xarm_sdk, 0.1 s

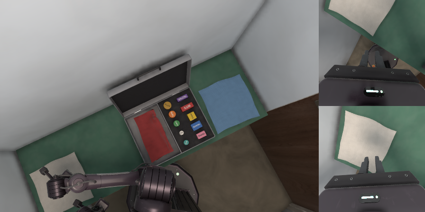R 483 -120 940, 22 4 -98, -45 -88 -14, 19. L 316 -35 940, 21 4 -98, -46 -88 -14, 19. Base. Camera 84 -329 2110, 3 -18 -98, -99 -17 0
right.set_servo_cartesian([483.3, -119.8, 940.0, -172.0, -10.0, -28.2])
right.set_gripper_position(146)
left.set_servo_cartesian([316.1, -34.5, 939.7, -172.1, -9.7, -29.1])
left.set_gripper_position(146)
base.move(0.0, 0.0, 0.0)

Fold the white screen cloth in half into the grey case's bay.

right.set_servo_cartesian([491.6, -122.1, 935.4, -172.7, -9.8, -30.1])
right.set_gripper_position(200)
left.set_servo_cartesian([328.7, -32.0, 935.2, -172.8, -9.5, -31.0])
left.set_gripper_position(192)
base.move(-0.2, -0.2, 0.0)
